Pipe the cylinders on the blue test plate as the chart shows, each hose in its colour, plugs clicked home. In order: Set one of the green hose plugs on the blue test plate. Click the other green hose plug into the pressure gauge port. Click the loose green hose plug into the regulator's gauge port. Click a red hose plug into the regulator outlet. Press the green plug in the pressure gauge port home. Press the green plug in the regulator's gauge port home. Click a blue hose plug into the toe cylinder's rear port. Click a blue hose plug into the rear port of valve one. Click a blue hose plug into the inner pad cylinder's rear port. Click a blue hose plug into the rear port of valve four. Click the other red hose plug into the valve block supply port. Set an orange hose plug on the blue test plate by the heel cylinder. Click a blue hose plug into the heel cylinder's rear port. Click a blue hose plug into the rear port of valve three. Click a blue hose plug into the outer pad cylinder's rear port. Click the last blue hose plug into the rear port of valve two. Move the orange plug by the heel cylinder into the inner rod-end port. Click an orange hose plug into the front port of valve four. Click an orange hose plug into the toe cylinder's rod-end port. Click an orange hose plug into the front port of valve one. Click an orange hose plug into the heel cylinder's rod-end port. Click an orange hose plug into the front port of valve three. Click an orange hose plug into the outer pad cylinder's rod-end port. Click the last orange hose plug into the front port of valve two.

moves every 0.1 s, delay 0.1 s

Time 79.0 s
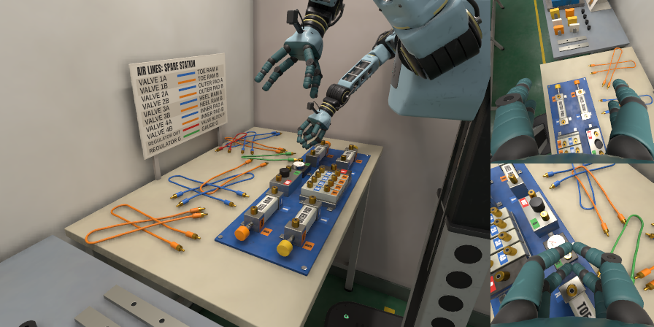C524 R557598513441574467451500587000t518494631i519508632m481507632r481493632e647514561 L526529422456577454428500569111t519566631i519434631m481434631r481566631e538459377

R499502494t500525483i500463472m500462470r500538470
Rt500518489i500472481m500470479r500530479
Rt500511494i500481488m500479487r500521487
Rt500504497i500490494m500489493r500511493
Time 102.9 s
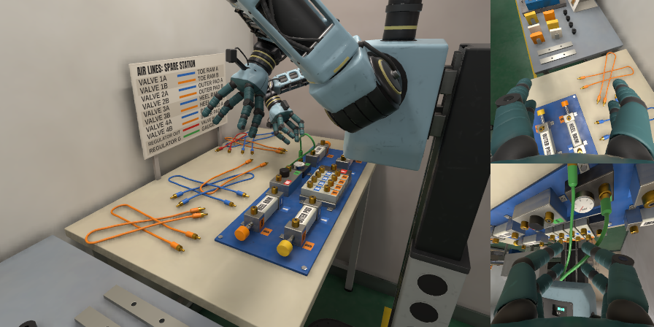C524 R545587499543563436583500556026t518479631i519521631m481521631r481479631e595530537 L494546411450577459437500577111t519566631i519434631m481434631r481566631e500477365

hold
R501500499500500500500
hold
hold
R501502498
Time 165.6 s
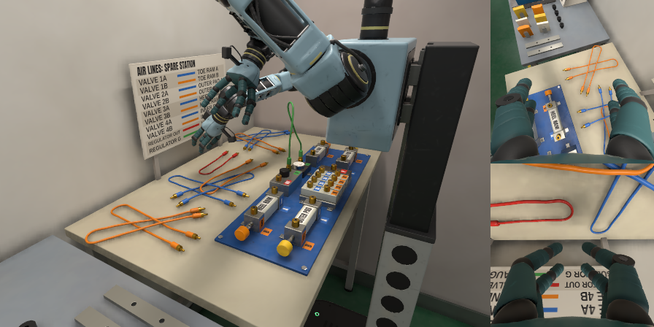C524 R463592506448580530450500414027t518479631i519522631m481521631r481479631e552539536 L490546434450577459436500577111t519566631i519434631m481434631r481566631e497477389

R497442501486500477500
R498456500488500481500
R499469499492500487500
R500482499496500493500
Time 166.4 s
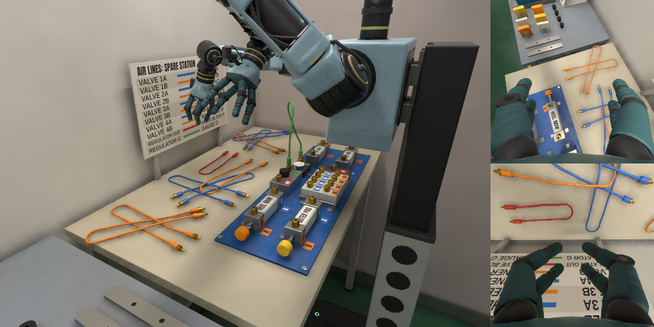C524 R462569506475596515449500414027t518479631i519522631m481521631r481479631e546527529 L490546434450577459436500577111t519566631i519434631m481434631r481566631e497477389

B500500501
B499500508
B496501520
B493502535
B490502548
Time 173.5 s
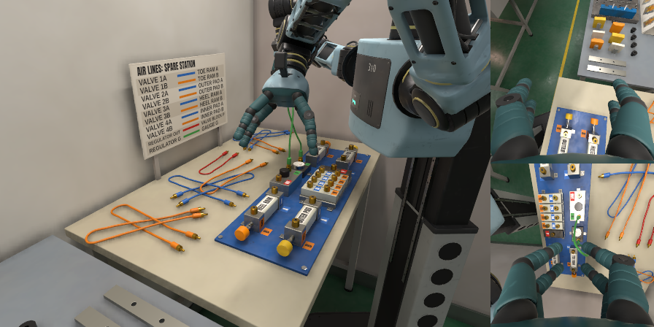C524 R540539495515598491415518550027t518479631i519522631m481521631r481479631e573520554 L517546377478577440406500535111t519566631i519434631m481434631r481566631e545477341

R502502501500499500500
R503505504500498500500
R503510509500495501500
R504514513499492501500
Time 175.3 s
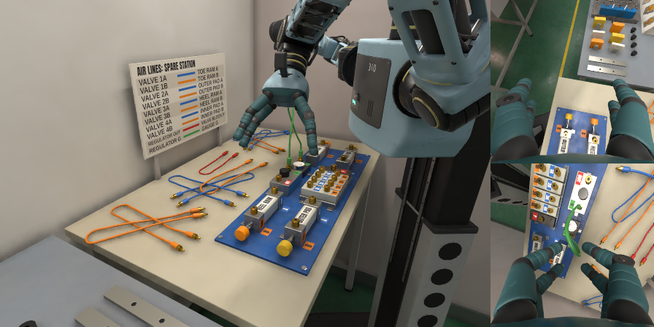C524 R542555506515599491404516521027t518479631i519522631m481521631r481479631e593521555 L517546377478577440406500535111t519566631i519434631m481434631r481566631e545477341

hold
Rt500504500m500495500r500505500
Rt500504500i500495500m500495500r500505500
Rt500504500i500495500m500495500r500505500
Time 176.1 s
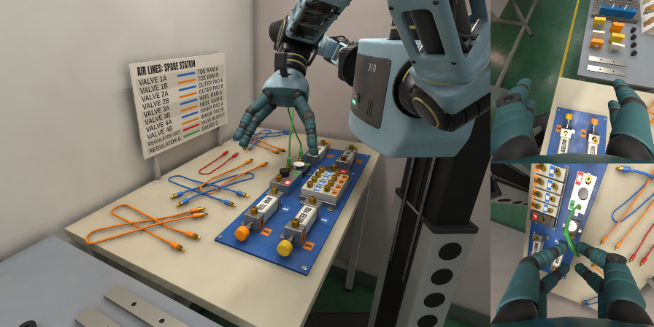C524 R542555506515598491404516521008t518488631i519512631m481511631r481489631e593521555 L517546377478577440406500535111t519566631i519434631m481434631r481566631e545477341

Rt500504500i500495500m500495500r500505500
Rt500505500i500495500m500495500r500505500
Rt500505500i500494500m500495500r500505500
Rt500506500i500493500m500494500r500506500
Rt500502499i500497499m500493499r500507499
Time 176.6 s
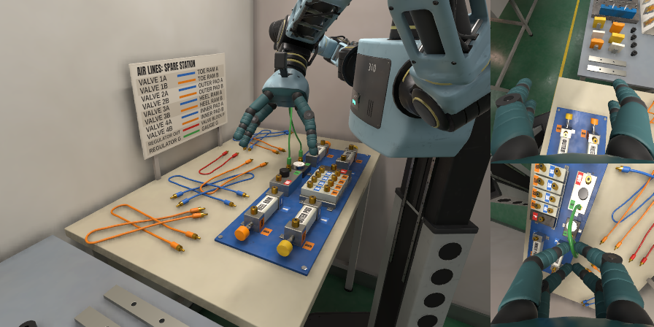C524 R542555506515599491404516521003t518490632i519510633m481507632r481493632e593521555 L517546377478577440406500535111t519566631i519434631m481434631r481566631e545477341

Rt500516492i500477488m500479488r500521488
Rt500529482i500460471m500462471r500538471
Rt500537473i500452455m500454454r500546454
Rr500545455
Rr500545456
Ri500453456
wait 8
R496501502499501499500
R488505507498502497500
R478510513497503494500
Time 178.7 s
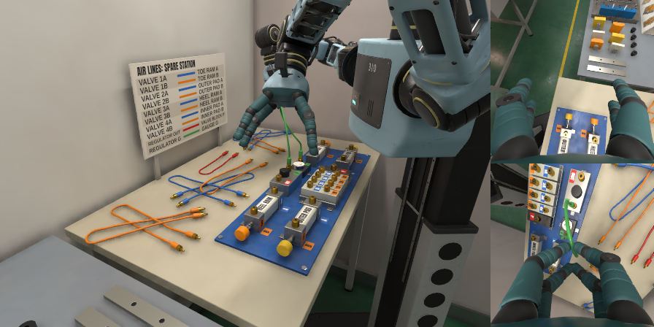C524 R533560512523596486406526523001t518491632i519508632m481504632r481496632e586522555 L517546377477577440406500535111t519566631i519434631m481434631r481566631e545477341

R465541521496505488500
R468547519496505487500
R472552516496506487500
R478556513496506487500
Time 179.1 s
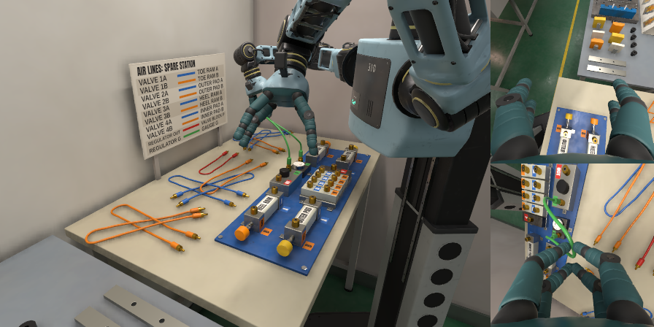C524 R521572519536591479413541527001t518491632i519508632m481504632r481496632e574526554 L517546377477577440406500535111t519566631i519434631m481434631r481566631e545477340

R485558509496505487500
R491558505497505487500
R497556502497505487500
R502553499497504488500e476520486
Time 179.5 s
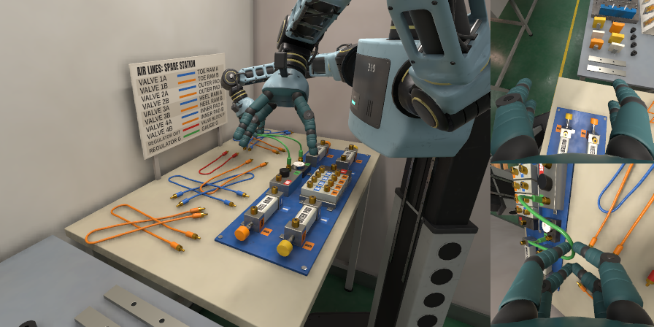C524 R515590522549582471422556529001t518491632i519508632m481504632r481496632e563533551 L517546377477577440406500535111t519566631i519434631m481434631r481566631e545477340

R506548497498504489500
R508542495498503491500
R510536494499503492500
R509526495499502494500
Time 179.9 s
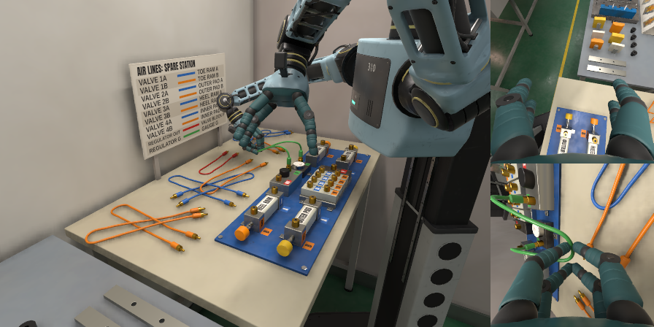C524 R516607522559573466433568530001t518491632i519508632m481504632r481496632e556540546 L517546377477577440406500535111t519566631i519434631m481434631r481566631e545477340

R506515496
hold
hold
hold
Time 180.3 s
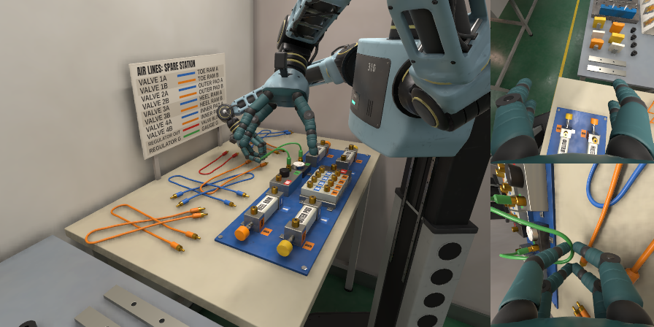C524 R518614521562570464437572530001t518491632i519508632m481504632r481496632e554543544 L517546377478577440406500535111t519566631i519434631m481434631r481566631e545477341

hold
R498500502t500533477i500456462m500458461r500541462
R494500504t500517489i500474482m500477482r500523482
R489498507501500501500t500496498i500502497m500505497r500495497
R484495509502500504500t500488499i500513499m500516499r500484499
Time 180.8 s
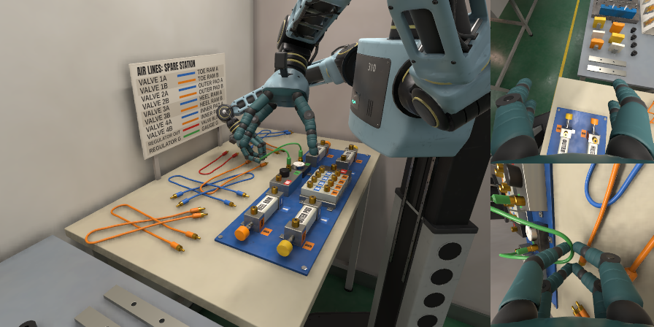C524 R517614521562570464437572531001t518491632i519508632m481505632r481495632e553543544 L517546377478577440406500535111t519566631i519434631m481434631r481566631e545477341

R481487512505500508500t500487500i500515499m500516500
R478477516507500512500t500489500
R477466520511500518500i500506501r500494501
R476458521513500522500
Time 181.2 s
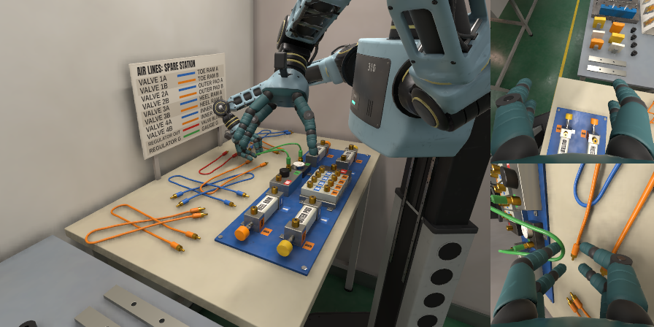C524 R511611525557575467432566533029t518475631i519520630m481519631r481482631e552542543 L517546377478577440406500535111t519566631i519434631m481434631r481566631e545477341

R478453522516501527500t501504499
R481452522516501528500t501508499i500499500
R487464517512501521500t500513498
Rt500518498
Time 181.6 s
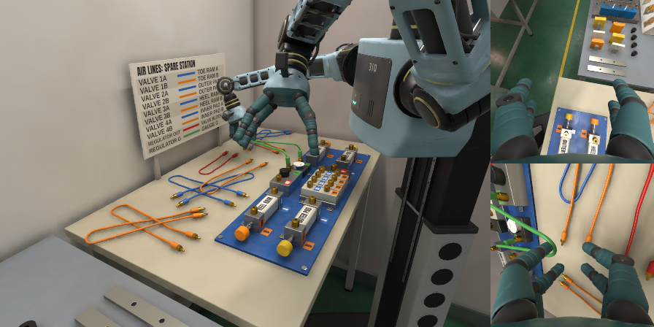C524 R504597532533592481418539542042t519464632i519522631m481521631r481479631e560533549 L517546377478577440406500535111t519566631i519434631m481434631r481566631e545477341

R494492507t499524496
Rt499528495
Rt499532494
Rt499535492
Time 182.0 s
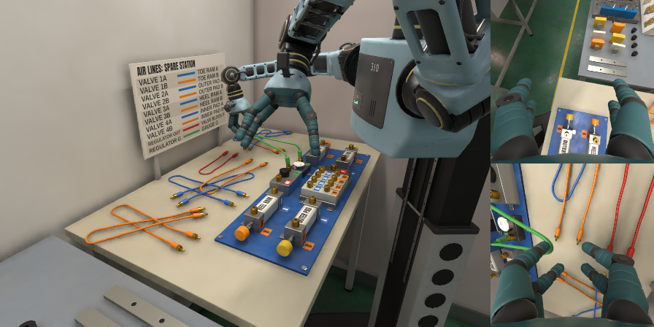C524 R503592533524596486414528543045t520461633i519521631m481521631r481479631e564531551 L518546376477577440406500535111t519566631i519434631m481434631r481566631e545477341

Rt499537490
Rt498538489
Rt498538487
Rt498530489i500509500m500509501r500491500
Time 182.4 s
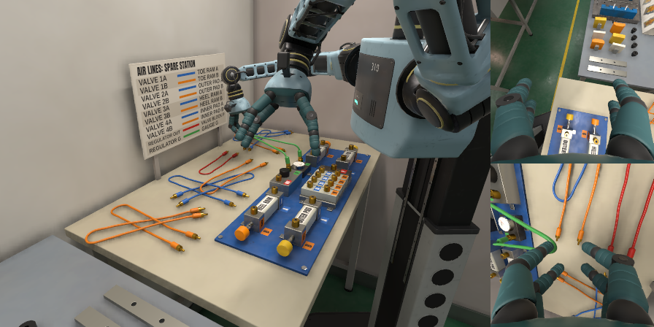C524 R503592533524596486414528543038t519467633i519521631m481521631r481479631e564531551 L518546376477577440406500535111t519566631i519434631m481434631r481566631e545477341

R497501506500502501500t499518492i500521500m500521500r500479500
R502501503t499514493r500479500
R510500498502502503500t500513495i500515500m500515500
R517498492503502505500t500513496
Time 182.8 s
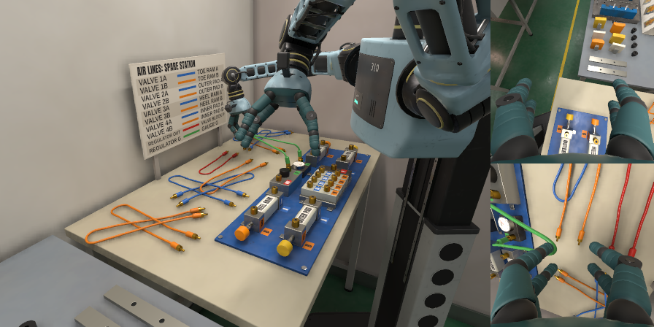C524 R504592533524596486414527544054t518466631i519536632m481536631r481465632e565530552 L518546376477577440406500535111t519566631i519434631m481434631r481566631e545477341

R522494486504501508500t500511497m500503500
R524489482505501509500t500508498
R523486481505501509500t500502500
R520484483504501508500t500497501
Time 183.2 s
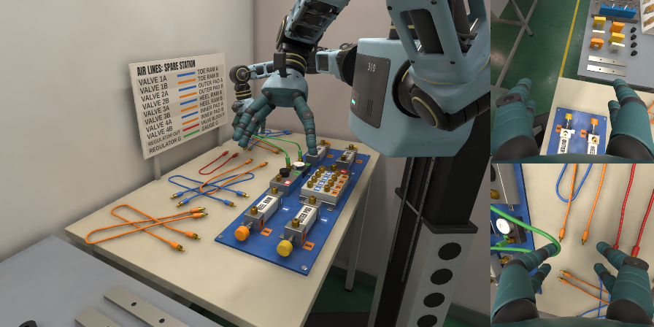C524 R509591529516598491413519546053t518473628i519542631m481542631r481458631e574527554 L517546377478577440406500535111t519566631i519434631m481434631r481566631e545477341

R515485486503500506500t500488503
R510487490502500504500t500486502
R506491494t501487502
Rt501493500
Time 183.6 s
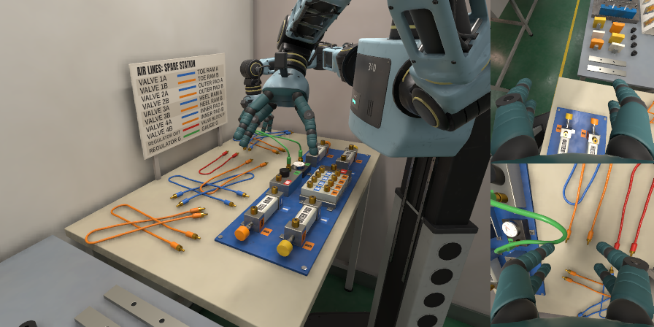C524 R514586525508600495412509547062t518465631i519543631m481543631r481458631e581524555 L517546377478577440406500535111t519566631i519434631m481434631r481566631e545477341

R502498498500500500500
Rt500499500
Rt500499500
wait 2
R501494498t500511500i500490500m500490500r500510500
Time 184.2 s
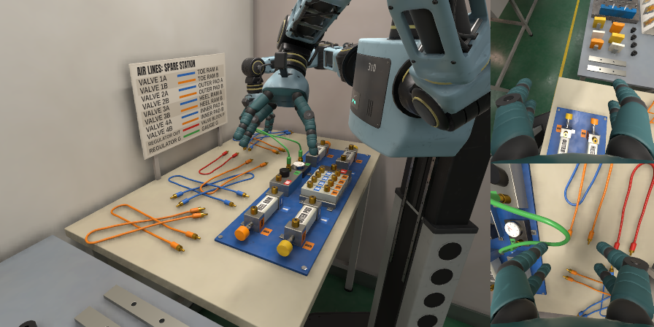C524 R515585524507600496412508547069t519457631i519543631m481543631r481458631e582524555 L517546377478577440406500535111t519566631i519434631m481434631r481566631e545477341

R501487498t500512500i500489500m500488500r500511500
R499474499t500512500i500489500m500488500r500512500
R496465502502500500500t500512500i500488500m500488500r500512500
R485467511508500497500t500511500i500488500m500488500r500512500
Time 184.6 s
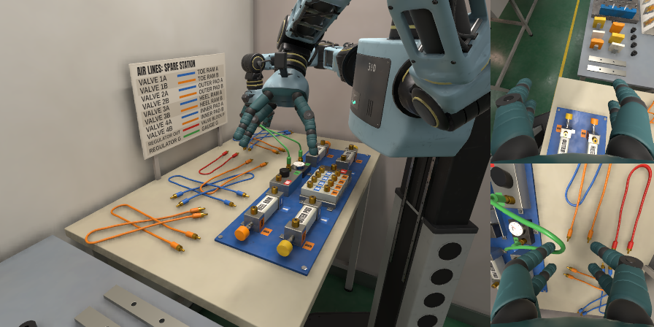C524 R514580524507600496412508547047t519469631i519533632m481532631r481468631e582524555 L517546377478577440406500535111t519566631i519434631m481434631r481566631e545477341

R473477521516501493500t500505499i500492499m500492499r500508499
R465495528524501490500t500518494i500476491m500476491r500524491
R462509529529501488500t500510498i500491498m500492498r500509498e438514483
R463522527532501487500t499530492i500476490m500476490r500524490
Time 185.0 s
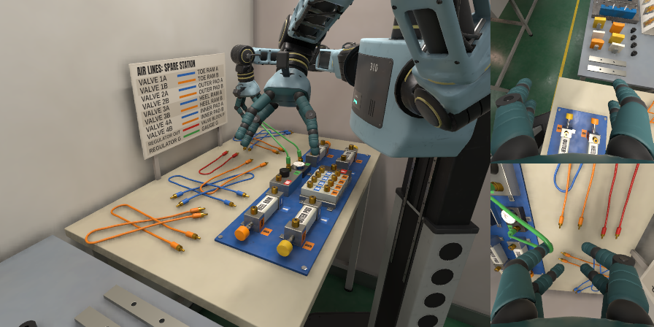C524 R508575531515598513413507548036t519464632i519516629m481515628r481485628e571526553 L518546377477577440406500535111t519566631i519434631m481434631r481566631e545477341

R464529524533501487500t499545483i500470481m500470481r500530481
R466536522533501486500t498554478i500466475m500466475r500534475e444514469
R467541521533501487500i500478483m500473479r500527479e445512464
R496502503499500500500t498553479i500494497e502500501
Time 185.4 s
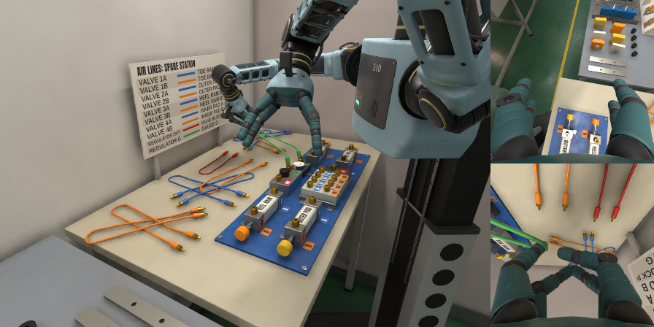C524 R501585537531583546414505550012t520457633i519485611m481505625r481495625e553532546 L519546376477577440406499535111t519566631i519434631m481434631r481566631e545477340

R495503504498500500500t499549484i500507508m500479486r500521486e501499501
R495501508498500501500t499534493i500527519m500499500r500501500
R489508511505501498500t499511499i500545521m500522506r500478506
Rt498507499i500544516m500527506r500473506
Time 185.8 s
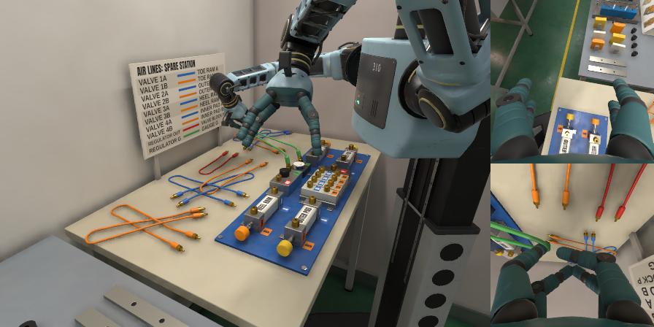C524 R501588537534581548413507549019t520459632i519494619m481506626r481494626e550533544 L518546377477577440406499535111t519566631i519434631m481434631r481566631e545477341

Rt498514499
R494501504t498522499
Rt498529499
R499500503t498533498
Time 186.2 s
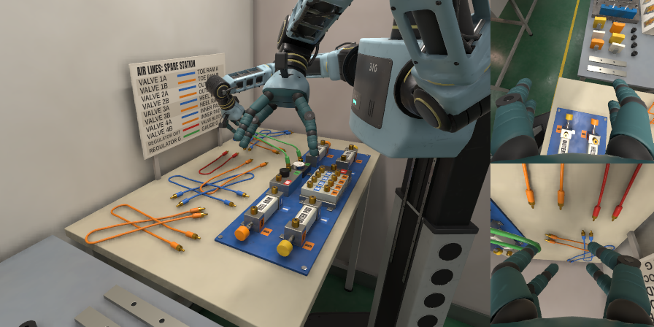C524 R499588537535580550414507550067t519447630i519530631m481531631r481469631e548533543 L517546376478577440406500535111t519566631i519434631m481434631r481566631e545477341

R498501503t498536497
R497501503t499538496
R497501503t499538494 L498500502
Rt499539493
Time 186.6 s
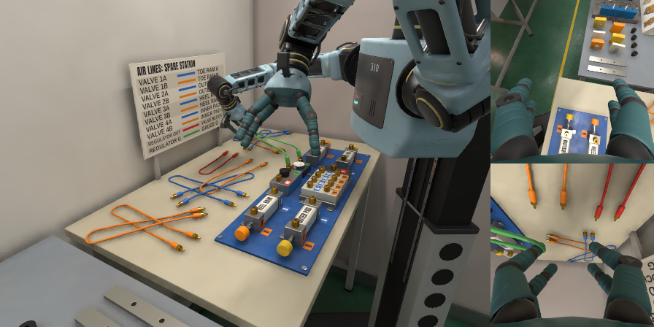C524 R501588536535580550414506550061t519455631i519532631m481532631r481468631e549533543 L518546376477577440406500535111t519566631i519434631m481434631r481566631e545477341

R497501504t499539492
R496501504t499539491
Rt499538490
hold
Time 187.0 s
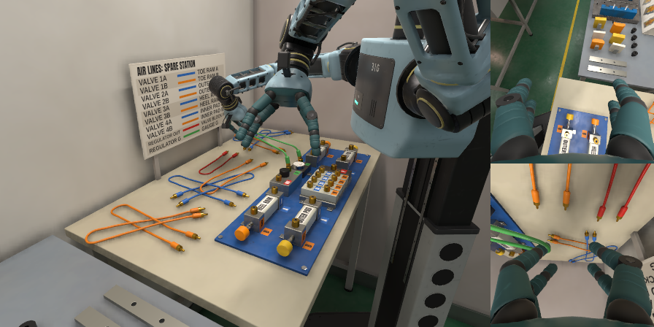C524 R502589536535580550414507550054t518462632i519532631m481532631r481468631e549533544 L518546376477577440406499535111t519566631i519434631m481434631r481566631e545477341

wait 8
Rt500534490
hold
hold
R494500506501501502500t499531491i500504500m500503500r500497500
R499500502501501505500t499520496i500515500m500515500r500485500
R506501497500502509500t498513499i500519500m500519500r500481500
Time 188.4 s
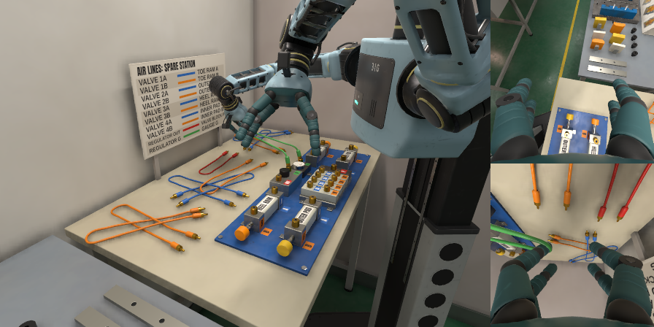C524 R502588535534580550414506550053t519464631i519533631m481533631r481467631e549533544 L518546376477577440406499535111t519566631i519434631m481434631r481566631e545477341

R513500491496502511500t499510500
R520499487492501510500t499508501
R525497483488501509500t499504501
R528494480486501509500t499499501
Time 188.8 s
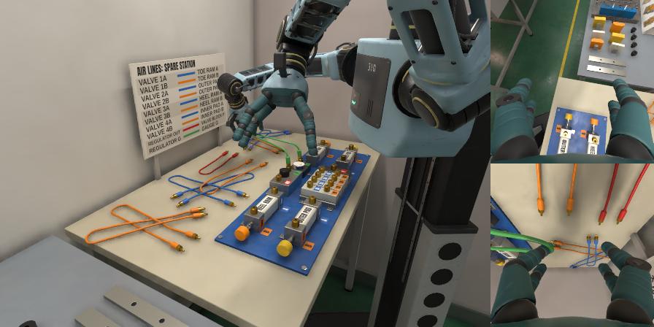C524 R506589532526585545414499551068t518466632i519550631m481550631r481450631e555532547 L516546377478577440406500535111t519566631i519434631m481434631r481566631e545477341

R526489480483501510500t500495500r500499500
R523484482482500510500t500491500
R518477486481500510500t501486499
R513471490482500510500t501487499
